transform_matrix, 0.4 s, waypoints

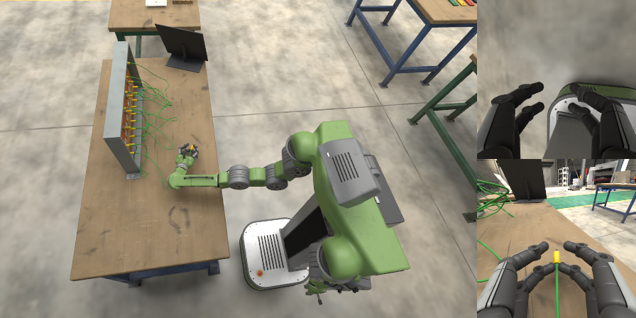R 515 -505 887, -30 -90 -31, -95 32 -1, 22, tips 18 -19 147, 18 19 147, -18 9 143, -18 -9 143. L -146 274 411, -27 11 -96, 96 1 -27, 40, tips 18 28 147, 18 -28 147, -18 -28 147, -18 28 147. Base. Camera 462 262 2112, -14 -48 -87, -99 15 8
right matrix: -0.108 -0.946 -0.305 0.515 -0.292 0.323 -0.900 -0.505 0.950 -0.008 -0.311 0.887; gripper: 0.022; thumb: 0.018 -0.019 0.147; index: 0.018 0.019 0.147; middle: -0.018 0.009 0.143; ring: -0.018 -0.009 0.143
left matrix: 0.026 0.962 -0.273 -0.146 0.993 0.006 0.114 0.274 0.111 -0.274 -0.955 0.411; gripper: 0.040; thumb: 0.018 0.028 0.147; index: 0.018 -0.028 0.147; middle: -0.018 -0.028 0.147; ring: -0.018 0.028 0.147
base: 0.000 0.000 0.000

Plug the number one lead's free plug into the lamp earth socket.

right matrix: -0.107 -0.946 -0.307 0.514 -0.291 0.325 -0.900 -0.505 0.951 -0.007 -0.310 0.911; gripper: 0.023; index: 0.018 0.020 0.147; middle: -0.019 0.003 0.141; ring: -0.018 -0.003 0.141
left matrix: 0.026 0.962 -0.273 -0.146 0.994 0.006 0.114 0.274 0.111 -0.274 -0.955 0.411; index: 0.018 -0.028 0.146; middle: -0.018 -0.028 0.146; ring: -0.018 0.028 0.146
